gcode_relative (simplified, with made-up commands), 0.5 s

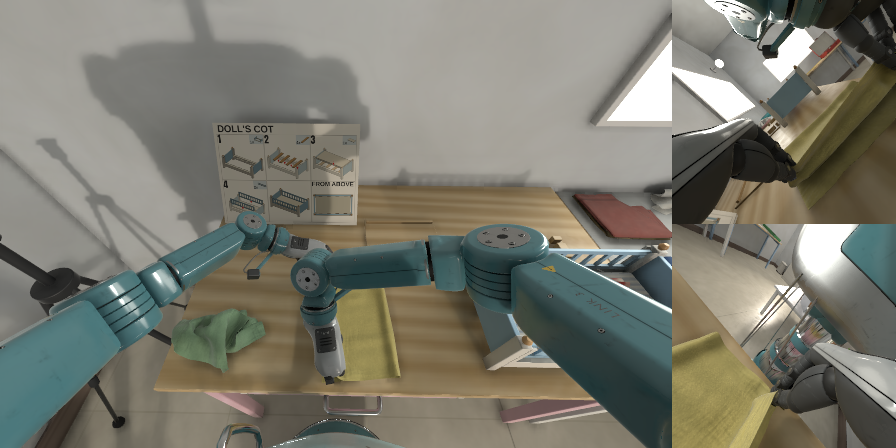R 267 7 827, 0 0 -100, -99 -14 0, 0, tips 16 42 125, 21 51 126, 6 46 125. L 491 24 826, 0 -40 -92, 3 92 -40, 0, tips 15 -45 125, 22 -51 126, 5 -47 126. Base. Head 0 49. Camera 127 0 1420, 66 0 -75, 0 -100 0

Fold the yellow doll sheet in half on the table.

T1 G91 G1 X2.0 Y-20.6 Z49.0 A0.0 B0.0 C0.0 S0.5
T2 G91 G1 X1.4 Y-22.6 Z49.5 A9.8 B0.4 C1.9 S0.0
